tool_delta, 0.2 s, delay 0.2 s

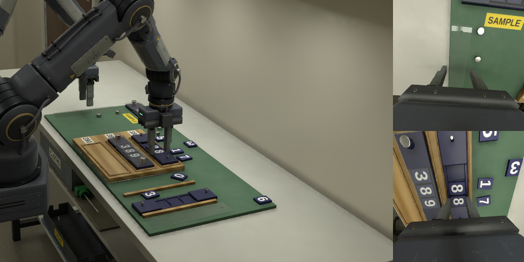R -64 681 1596, 0 100 0, 88 0 48, 35. L -319 671 1945, 0 100 0, 48 0 -88, 57. Base. Camera 726, 2 36 93, 100 -6 0

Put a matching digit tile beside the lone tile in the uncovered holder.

R500500498500500500515 L500500500 B500500500
